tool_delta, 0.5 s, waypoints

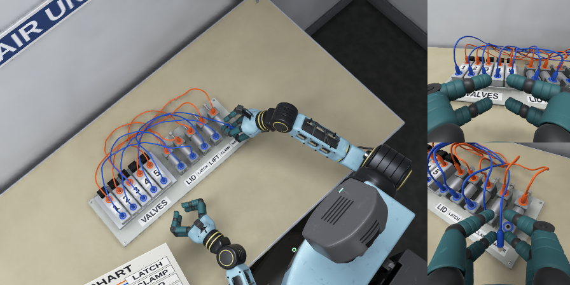R -20 1601 608, -71 68 15, 27 7 96, 12, tips 19 -13 131, 19 15 132, -19 15 130, -19 -10 130. L -177 1580 341, -72 18 67, 68 0 73, 16, tips 19 16 109, 19 -16 109, -19 -16 109, -19 16 109. Base. Camera 1703, -4 94 33, 100 4 0

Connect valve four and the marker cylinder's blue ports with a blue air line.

R509504494506539481500t500500500i500500500m500496499r500504498 L500500500500500500499t500500500i500499500m500500500r500500500 B500500500
